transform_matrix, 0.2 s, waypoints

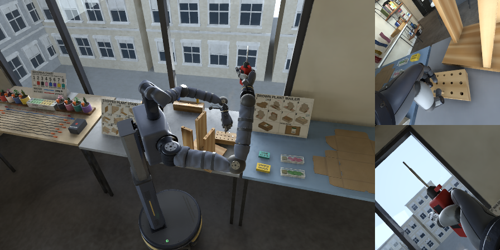R 548 -48 1532, -15 99 7, 95 13 28, 0, tips 24 33 125, 21 47 113, 6 33 95, -8 32 95, -26 44 104. L 578 159 890, -1 1 -100, 14 99 0, 8, tips 17 -30 107, 18 -64 108, 6 -43 74, -10 -40 66, -21 -39 60. Base. Camera -78 -1076 2225, 21 71 -67, 93 -35 -8
right matrix: -0.266 0.952 -0.152 0.548 -0.113 0.126 0.986 -0.048 0.957 0.280 0.074 1.532; gripper: 0.000; thumb: 0.024 0.033 0.125; index: 0.021 0.047 0.113; middle: 0.006 0.033 0.095; ring: -0.008 0.032 0.095; little: -0.026 0.044 0.104
left matrix: -0.990 0.137 -0.015 0.578 0.137 0.991 0.006 0.159 0.016 0.004 -1.000 0.890; gripper: 0.008; thumb: 0.017 -0.030 0.107; index: 0.018 -0.064 0.108; middle: 0.006 -0.043 0.074; ring: -0.010 -0.040 0.066; little: -0.021 -0.039 0.060
base: 0.000 0.000 0.000

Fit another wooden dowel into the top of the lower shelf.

right matrix: -0.268 0.951 -0.153 0.547 -0.109 0.128 0.986 -0.048 0.957 0.280 0.069 1.533; thumb: 0.020 0.054 0.119; index: 0.019 0.033 0.104; middle: 0.006 0.026 0.078; ring: -0.006 0.025 0.085; little: -0.017 0.036 0.098
left matrix: -0.994 0.112 -0.005 0.590 0.112 0.994 0.003 0.159 0.006 0.002 -1.000 0.874; thumb: 0.017 -0.031 0.107; ring: -0.010 -0.041 0.065
